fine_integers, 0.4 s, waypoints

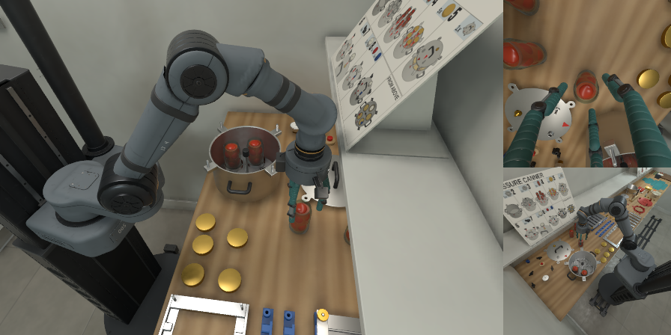R 547 208 102, 0 0 -100, -27 -96 0, 82. Base. Camera 597 -248 712, -27 65 -72, 94 34 -4
54716,20844,10164,-31094,4303,-52,8194,0,0,0

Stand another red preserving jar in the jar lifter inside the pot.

54587,20768,10125,-31145,4319,81,8198,8,-12,-3
